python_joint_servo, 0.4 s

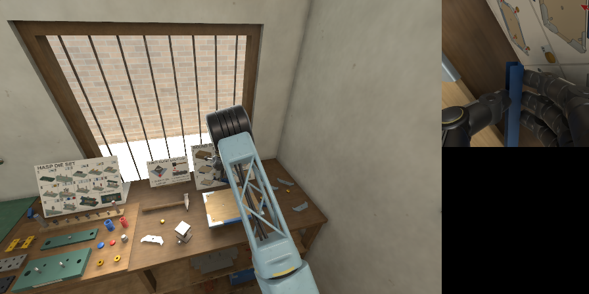R joints -12 48 -17 86 17 51 19, 815 18 100, -3 0 -100, 87 -50 -2, 7, tips 0 -15 174, 30 15 178, 0 15 178, -30 15 177. Torso joints 479. Base. Head -12 33. Camera 27 185 871, 82 -18 -55, -21 -98 0
arm.servo_j([-0.217, 0.830, -0.300, 1.495, 0.291, 0.886, 0.339])
arm.gripper.move(0.007)
arm.move_thumb(0.000, -0.015, 0.174)
arm.move_index(0.030, 0.015, 0.178)
arm.move_middle(0.000, 0.015, 0.178)
arm.move_ring(-0.030, 0.015, 0.177)
torso.move(0.479)
base.move(0.000, 0.000, 0.000)
head.move(-0.212, 0.584)

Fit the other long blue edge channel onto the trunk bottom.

arm.servo_j([-0.203, 0.869, -0.289, 1.501, 0.302, 0.841, 0.333])
arm.gripper.move(0.000)
arm.move_thumb(0.000, -0.001, 0.168)
arm.move_index(0.030, 0.005, 0.175)
arm.move_middle(0.000, 0.005, 0.174)
arm.move_ring(-0.030, 0.006, 0.174)
